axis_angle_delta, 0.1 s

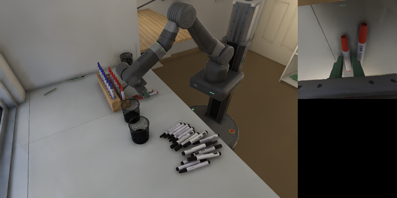R 540 -172 837, -47 16 -87, -33 -94 0, 20. Base. Camera 1084 435 1503, -51 -56 -65, -71 70 -4

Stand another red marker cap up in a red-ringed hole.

position: 0.0 0.0 0.0; rotation: -0.58 -0.79 -0.22 0.1; gripper: 0.0
base: 0.0 0.0 0.0
